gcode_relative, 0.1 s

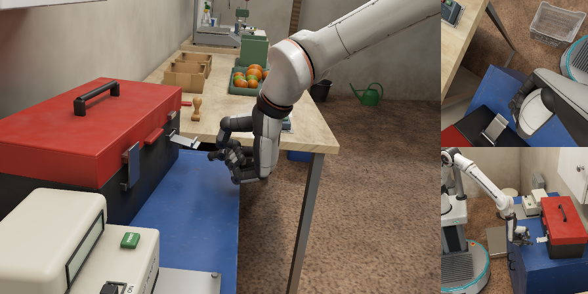R 568 557 58, 28 81 -52, 17 -57 -80, 0, tips 29 62 114, 25 65 176, 9 62 106, -14 57 93, -31 55 85. Camera -168 523 396, 92 3 -39, 6 -100 7

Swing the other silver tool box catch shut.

G91 G1 X-0.5 Y10.2 Z0.0
